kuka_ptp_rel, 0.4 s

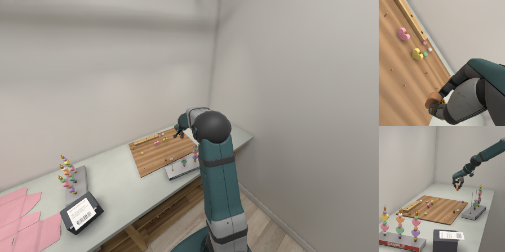R joints 11 26 98 16 -26, 669 -115 150, 6 -27 -96, 99 17 1, 1, tips 15 35 124, 16 59 125, 7 44 67. Torso joints 568. Base. Camera 20 135 717, 74 -35 -57, -43 -90 0

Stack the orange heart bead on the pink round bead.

PTP_REL {A1 -1.33, A2 -15.32, A3 16.13, A4 -1.17, A5 0.22}
GRIP(0.0)
